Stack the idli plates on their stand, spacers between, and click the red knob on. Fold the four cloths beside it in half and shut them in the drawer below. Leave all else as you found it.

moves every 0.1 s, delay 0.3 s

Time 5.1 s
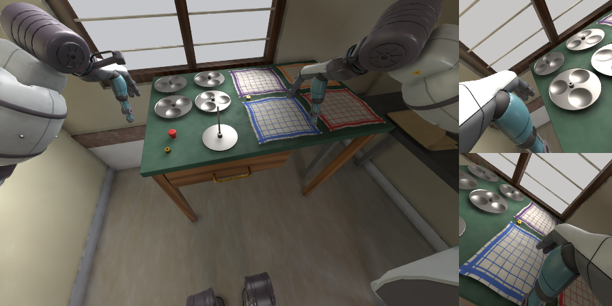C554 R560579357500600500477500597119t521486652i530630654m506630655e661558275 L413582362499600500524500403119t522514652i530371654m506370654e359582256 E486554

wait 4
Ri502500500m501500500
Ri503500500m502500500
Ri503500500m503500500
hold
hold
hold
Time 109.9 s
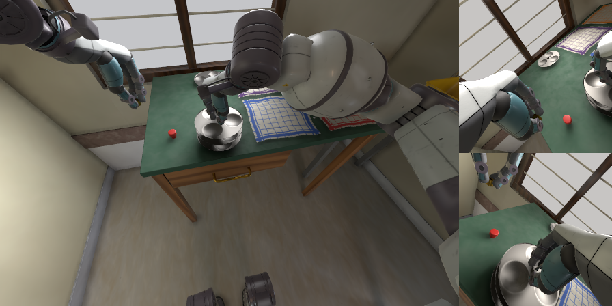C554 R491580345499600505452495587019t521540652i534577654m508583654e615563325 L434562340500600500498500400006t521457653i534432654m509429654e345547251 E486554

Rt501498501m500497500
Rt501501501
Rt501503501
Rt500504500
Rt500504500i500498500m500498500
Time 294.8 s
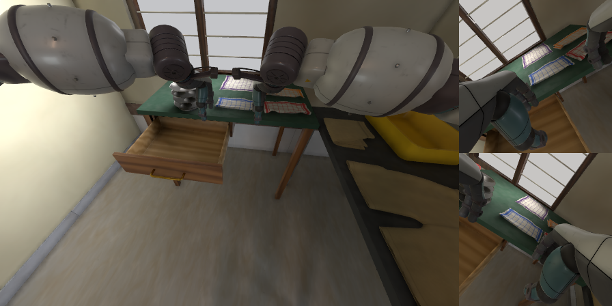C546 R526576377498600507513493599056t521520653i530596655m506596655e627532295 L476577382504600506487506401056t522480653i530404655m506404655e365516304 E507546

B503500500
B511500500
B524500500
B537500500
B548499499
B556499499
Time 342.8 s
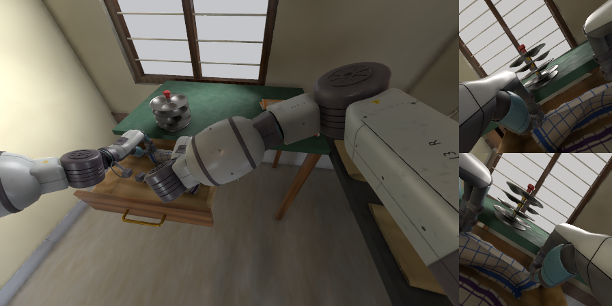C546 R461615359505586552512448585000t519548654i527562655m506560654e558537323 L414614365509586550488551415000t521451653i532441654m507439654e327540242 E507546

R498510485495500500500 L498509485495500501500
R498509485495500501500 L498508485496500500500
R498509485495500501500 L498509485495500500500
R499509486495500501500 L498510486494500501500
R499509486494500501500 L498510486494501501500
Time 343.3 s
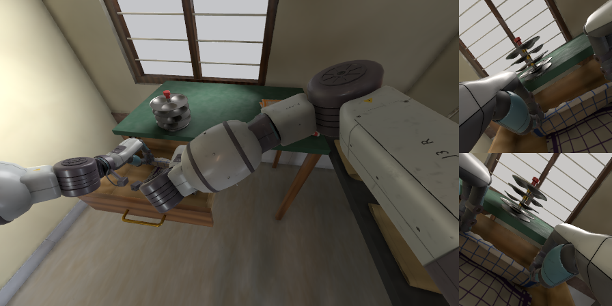C546 R460620351505589545513455589000t519548654i527562655m506560654e556537324 L413620357508590543487544411000t521451653i532441654m507439654e326540237 E507546

R499510486494500500500 L499510486494501501500
R498510486494500500500 L499509486494500501500
R498509486494500501500 L498509486494500501500
R498508487494500501500 L498509487495500501500
R499507490495500501500 L498508489496500501500
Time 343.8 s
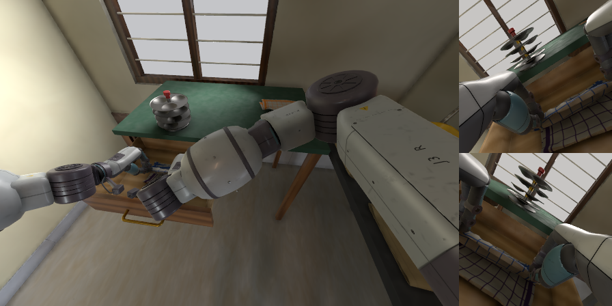C546 R459626343503593536513464592000t519548654i527562655m506561654e556542323 L412625348507594534486535407000t521451653i532441654m507439654e326539234 E507546

R500505493 L499506492497500501500
R500504495498500500500 L499503496497500500500
L500501498
hold
hold
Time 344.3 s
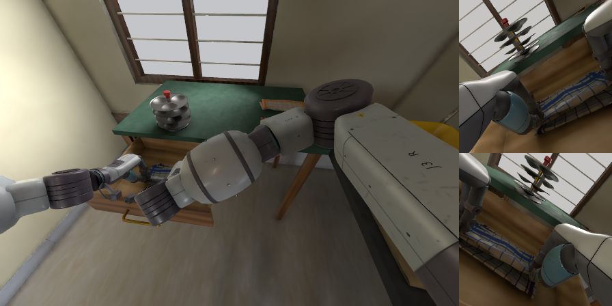C546 R458630336502596527514473595000t519549654i527562655m506561654e557545323 L411630342506596526486527405000t521451653i532441654m507439654e325539231 E507546

hold
R500499500 L500499500
R500498499t504517494i502489496m500500499 L500499499t502484494i497507497m500502498
Rt503500498i502504500m500512501 L500498499t501501498i498491501m499489500
R500499498t502485500i501516500m500519501 L500498499t500516500i499480502m499481501
R500498498t501482500i501523500m500516500 L500498499t501519501i500483500m500484500
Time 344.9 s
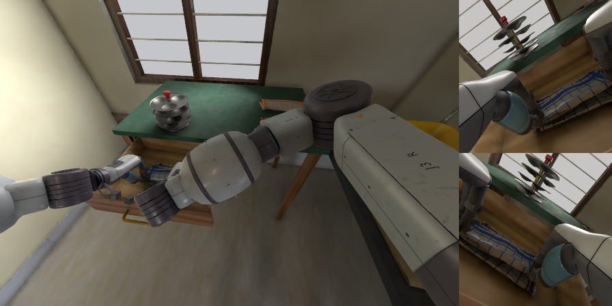C546 R458630336502597526514474596000t519549654i527562655m506561654e557546323 L411630341506597525486525404000t521451653i532441654m507439654e325539231 E507546

Rt500486500m500513500 L500498499i499483500m500486500
R500497499499500500500t500494500 L500497498t500506500m500493500
R500496498498500500500 L500496498498500501500i499495500
R499492498496500501500 L499492499496499501500
R499489499494500501500 L499489499494499501500
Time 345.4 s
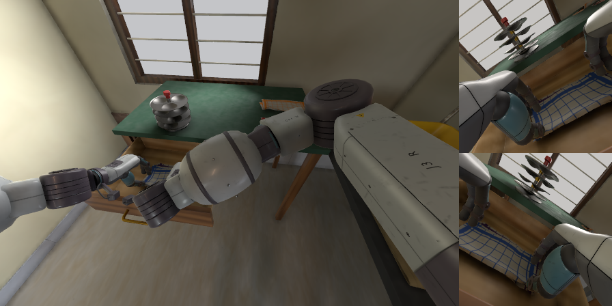C546 R458629335502597526514474596030t521532653i530583654m506582654e557545323 L411629341506597525486525404029t521468654i530418655m506417654e325539230 E507546

R500486500493500501500 L500487499493500501500
R500484501493500501500 L501486501493500501500
R502483503494500501500 L502483503494500501500
R504482505495500501500 L502482505495500500500
R505482506496500500500 L504481506496500500500
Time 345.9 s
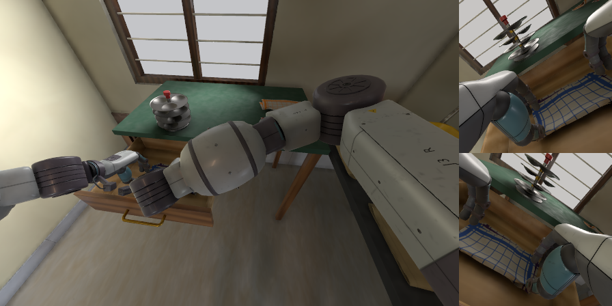C546 R458624334500599517514483598033t521531653i530585655m506585654e560543323 L411623339504599516486516402032t521468653i530416655m506416654e325538230 E507546

R507482508498500500500 L505481508
R507482509499500500500 L505482509499500501500
R507483508499500500500 L505483509499500501500
R507482508499500500500 L506482509499500500500
R507482509 L505482509499500500500
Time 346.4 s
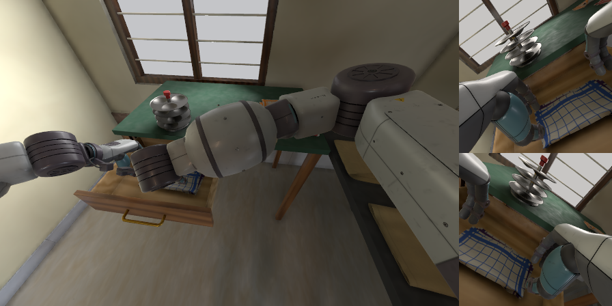C546 R460614337499600510514490598033t521531653i530585655m506585654e566537323 L412614342504600509486509401032t521468653i530416655m506416654e326537233 E507546

R507485507499500500500 L505484508
R505488506 L504487506499500500500
R504490505 L503491504
R502493503 L501494503
R501497501 L501497502
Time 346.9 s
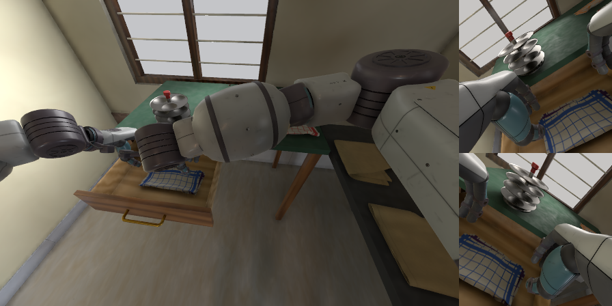C546 R464605341499600508514492599033t521531653i530585655m506585654e572531322 L415605347503600507486507401032t521468653i530416655m506416654e326537238 E507546

hold
hold
hold
R506498501499500501500t500497500i500503500m500503500 L506498501t500503500i500497500m500497500
R514496502t500494500i500507500m500507500 L513495502t500506500i500493500m500494500
R525492504t500492500i500508500m500508500 L524492504t500508500i500492500m500492500
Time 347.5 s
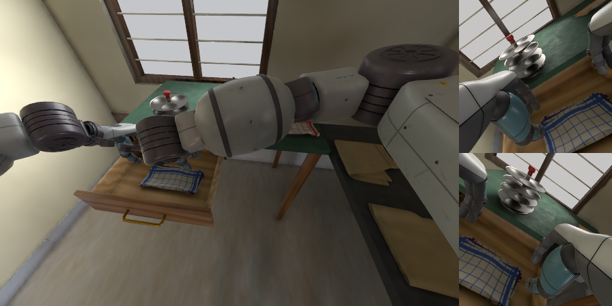C546 R465603342499600508514492599033t521531653i530585655m506585654e574529321 L416603348503600506486507401032t521468653i530416655m506416654e327537240 E507546

R533489505i500505500 L534490505499501501500
R539487506t500497500 L540488505
R542487506499501500500 L542487506
R543486506 L543487506
R543486506 L543487506499500500500e520497546
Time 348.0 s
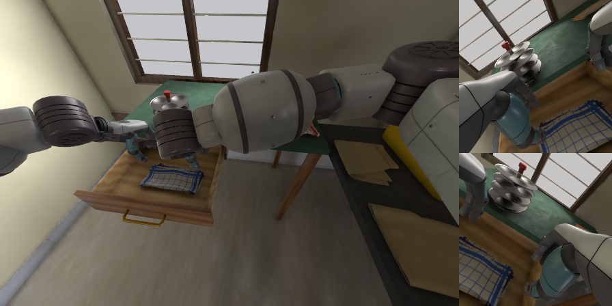C546 R474600343499600507514493599048t521524653i530593655m506593654e584527318 L425600349503600506485506401047t521476653i530408655m506408655e329538249 E507546

R543488507 L543488507e522495546
R543490508 L543489508e524496545
R543492508499500500500 L544492508500501500500e527498544
R544493509 L544494508e531499544
R544495510499500500500 L544496509499500500500e532499543
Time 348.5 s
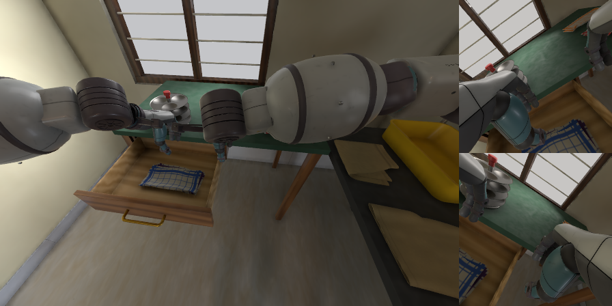C546 R497593346498600507515493599050t521523653i530593655m506593654e608522308 L448593353503600505485505401049t521477653i530407655m506407655e339537273 E507546

R544497510 L544497510e535499542
R544497511 L544497510e535499539
R544498511 L544498509e537500537
R543497511 L544498510e539499535
R543496511500500500500 L544497510e541498533
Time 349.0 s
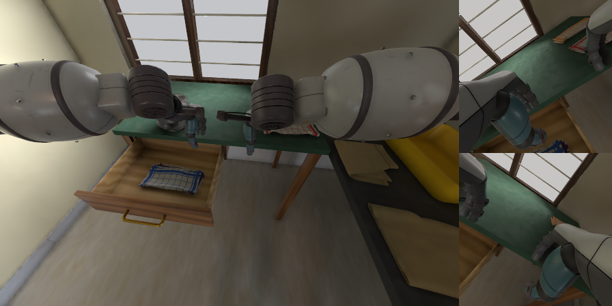C546 R521590351498600505515495599050t521523653i530593655m506593654e629521293 L472590358503600504485504401049t521477653i530407655m506407655e355537296 E507546

R544497511 L543498510500499500500e539499530
R544498511499499500500 L543498510e541499528
R543498511 L544498510e543499526
R544498512 L544498510e541499523
R543499513 L543499511500500500500e541500521
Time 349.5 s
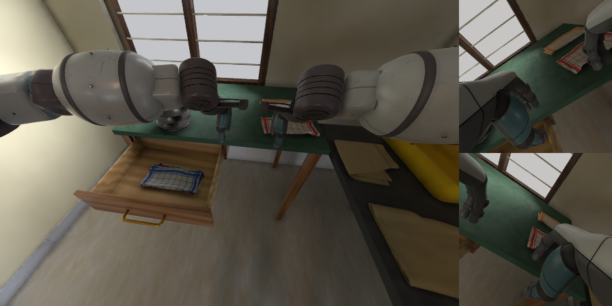C546 R544588357498600505515495599050t521523653i530593655m506593654e644522276 L495588363503600503486504401049t521477653i530407655m506407655e376536315 E507546

R542500515 L542500514e542500519
R540502519500500500500 L541503517500499500500e542501517
R539503523500499500500 L539504521e542501515
R536506526499499500500 L537507524500499500500e538503512
R533508528 L534508527e537505510
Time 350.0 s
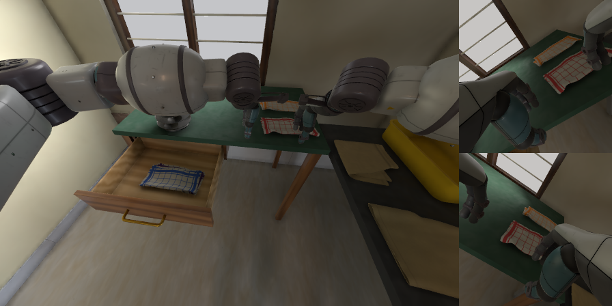C546 R568587364498600504514496599050t521523653i530593655m506593654e654524262 L518588370502600502486503401049t521477653i530407655m506407655e399535327 E507546

R528507527 L529508526500500500500e533504508
R523508522500500499500 L523508522
R516504517 L516505516
R510502511 L510503511501499500500
R505502505 L504502505
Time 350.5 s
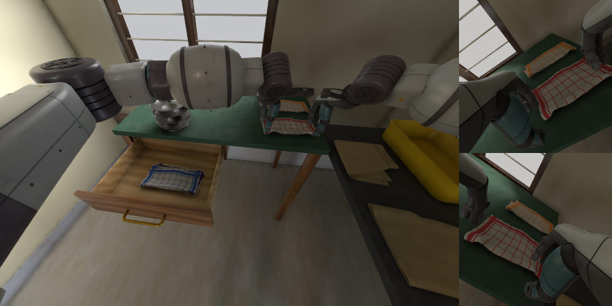C546 R586590377498600502513498599050t521523653i530593655m506593654e656526259 L538591382501600501487501401049t521477653i530407655m506407655e420537334 E507546

hold
L500500500
hold
R499500500500499500500
R500501500 L500502500
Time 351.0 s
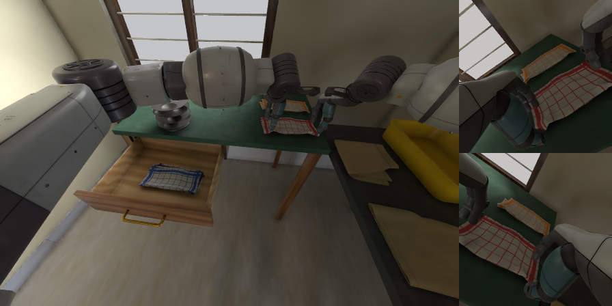C546 R592592382499600502513498599050t521523653i530593655m506593654e655527260 L543593387501600501488501401049t521477653i530407655m506407655e426538335 E507546

R500503499 L500504499500500499500
R499507499500500501500 L500507499
R499510499 L500509498
R500511500501500501500 L500511498500499499500
R500511499501499501500 L500512498
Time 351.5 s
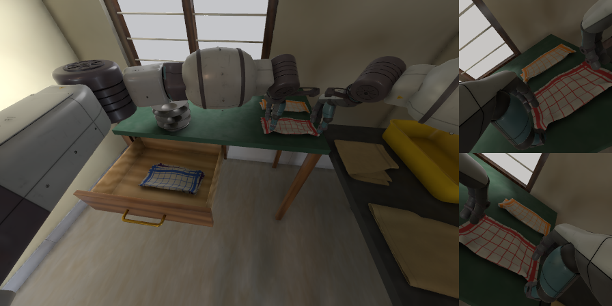C546 R592592382499600502512498599050t521523653i530593655m506593654e655527260 L543594387501600501488502401049t521477653i530407655m506407655e426538335 E507546

R499512499 L500512498e498505499
R499512499 L500512499e498503499
R499510500 L500510500e500503500
R500510500 L500509500e500505500
R500507500 L501506500e500503500
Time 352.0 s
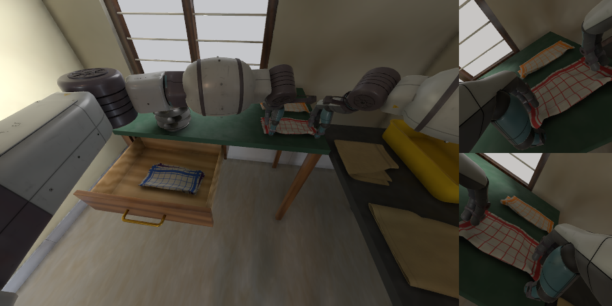C546 R591598382497600503511497599050t521523653i530593655m506593654e655530260 L543600386503600501489502401049t521477653i530407655m506407655e425542335 E507546

R500504500 L501504500
R500502500
hold
hold
hold
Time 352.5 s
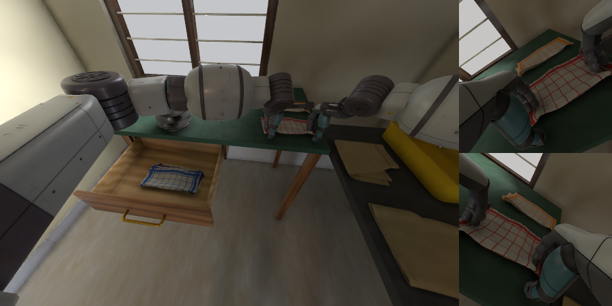C546 R591602382497600503511497599050t521523653i530593655m506593654e655531260 L543604386503600501489502401049t521477653i530407655m506407655e426543334 E507546

R500501500 L500501500
L500502500
R500502500
R500502500 L500503500
R500503500
L500502500
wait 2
Rt500504500i500497500m500497500 Lt500495500i500504500m500503500
R500502500500500500500t500506500i500495500m500495500 Lt500494500i500505500m500505500
